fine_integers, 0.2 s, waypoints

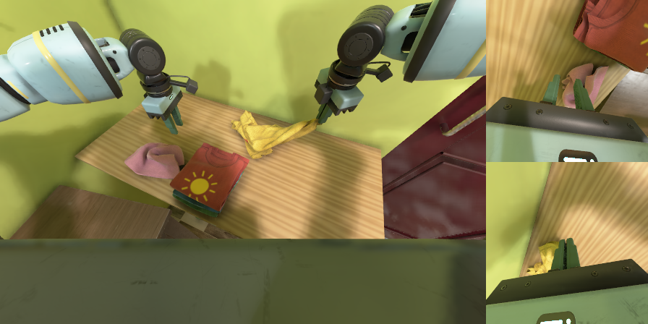R 551 -230 164, 13 -7 -99, -96 -26 -11, 3. L 561 212 122, 0 0 -100, -98 20 0, 28. Base. Head 0 56. Camera 178 0 484, 56 0 -83, 0 -100 0
55095,-23034,16426,-24573,19004,-2298,270,56087,21222,12193,19883,-24310,-69,2783,0,0,0,6,9761

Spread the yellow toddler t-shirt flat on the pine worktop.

53886,-24731,18325,-25586,17705,-2444,0,56094,21218,12169,19886,-24311,-79,2783,-6,-2,-1,6,9756
